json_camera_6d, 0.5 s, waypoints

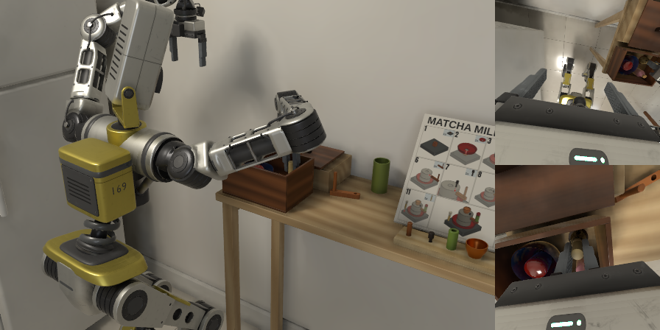R 130 8 1558, 10 86 51, 81 23 -54, 19. L -182 -323 1639, 1 91 41, 77 25 -58, 110. Base. Camera 733, -1 -91 -41
{"right": {"position": [0.130, 0.008, 1.558], "rotation": [0.578, -0.463, 0.672, 0.810, 0.226, -0.541], "gripper": 0.019}, "left": {"position": [-0.182, -0.323, 1.639], "rotation": [0.633, -0.324, 0.703, 0.774, 0.251, -0.581], "gripper": 0.110}, "base": [0.000, 0.000, 0.000]}

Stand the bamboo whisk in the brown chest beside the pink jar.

{"right": {"position": [0.130, 0.011, 1.559], "rotation": [0.578, -0.463, 0.673, 0.810, 0.226, -0.540], "gripper": 0.034}, "left": {"position": [-0.181, -0.323, 1.640], "rotation": [0.633, -0.324, 0.703, 0.774, 0.251, -0.581], "gripper": 0.110}, "base": [0.000, 0.000, 0.001]}
